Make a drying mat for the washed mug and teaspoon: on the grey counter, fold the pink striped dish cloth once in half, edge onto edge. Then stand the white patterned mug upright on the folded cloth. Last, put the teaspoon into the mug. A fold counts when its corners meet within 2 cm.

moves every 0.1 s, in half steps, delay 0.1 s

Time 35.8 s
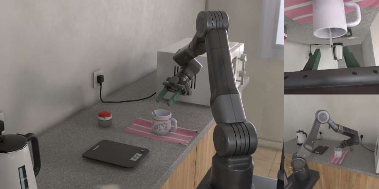C518 R526643666441552438573500431053e567554630

R519446515
R512464510
R505480506
hold
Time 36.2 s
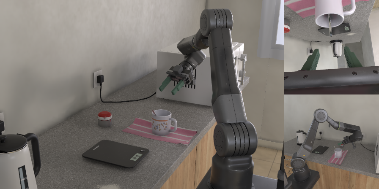C518 R529632670441552438573500431059e569551627

hold
hold
hold
hold
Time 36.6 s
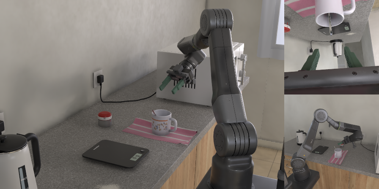C518 R529632670441552438573500431059e570551627

hold
hold
hold
hold
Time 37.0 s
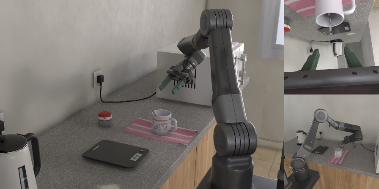C518 R529632670441552438573500431059e570551627

done
